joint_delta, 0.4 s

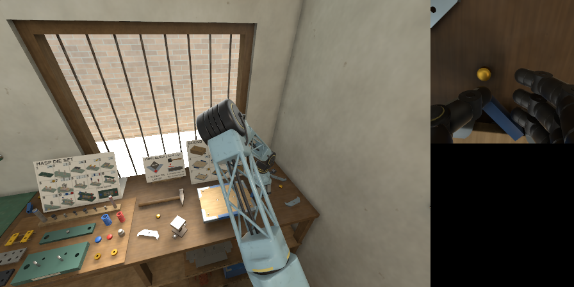R joints -16 48 -48 111 52 45 112, 639 -212 66, 1 0 -100, -99 -10 -1, 28, tips 0 -27 176, 30 25 178, 0 25 178, -30 24 178. Torso joints 479. Base. Head -12 33. Camera 27 185 870, 82 -18 -55, -21 -98 0

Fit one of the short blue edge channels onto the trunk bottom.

R503487530486461491392500t500500500i500500500m500500500r500499500 B500500500
